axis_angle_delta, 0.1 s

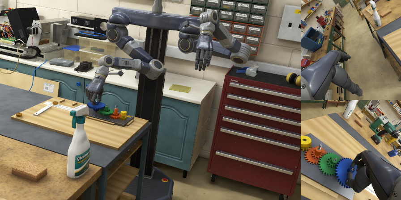R 433 -208 69, 3 -1 -100, 98 -17 3, 6, tips 18 32 107, 18 60 108, 7 45 62, -10 43 56, -22 41 51. L 448 278 360, 0 0 -100, -100 0 0, 96, tips 15 12 123, 21 -106 124, 4 -106 125, -13 -107 122, -28 -104 102. Base. Camera 2034 261 724, -93 -11 -34, -16 98 11

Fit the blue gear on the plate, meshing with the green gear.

right position: 0.0 -0.1 0.0; rotation: -0.11 0.12 -0.99 0.5; gripper: 0.0; thumb: 0.0 0.4 -0.3; index: 0.1 -0.7 -0.3; middle: 0.0 0.0 0.0; ring: 0.0 0.0 0.0; little: 0.1 0.0 0.1
left position: 0.0 0.0 0.0; rotation: 0.65 -0.76 -0.04 0.1
base: 0.0 0.0 0.0
